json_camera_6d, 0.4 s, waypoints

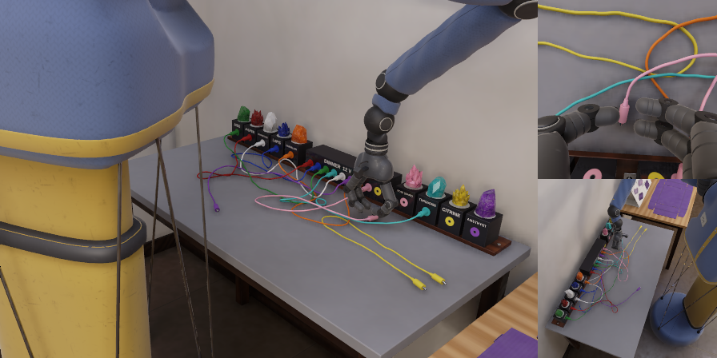R 276 90 1520, -2 91 41, -67 -32 67, 18, tips 0 -21 158, 15 20 160, -15 19 160. Base. Camera 723, 2 -91 -41
{"arm": {"position": [0.276, 0.090, 1.520], "rotation": [-0.740, 0.263, -0.620, -0.673, -0.316, 0.669], "gripper": 0.018, "thumb": [0.000, -0.021, 0.158], "index": [0.015, 0.020, 0.160], "middle": [-0.015, 0.019, 0.160]}, "base": [0.000, 0.000, 0.000]}

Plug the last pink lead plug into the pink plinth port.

{"arm": {"position": [0.294, 0.048, 1.514], "rotation": [-0.782, 0.239, -0.575, -0.623, -0.334, 0.708], "gripper": 0.018, "thumb": [0.000, -0.021, 0.159], "index": [0.015, 0.019, 0.160], "middle": [-0.015, 0.019, 0.160]}, "base": [0.000, 0.000, 0.000]}
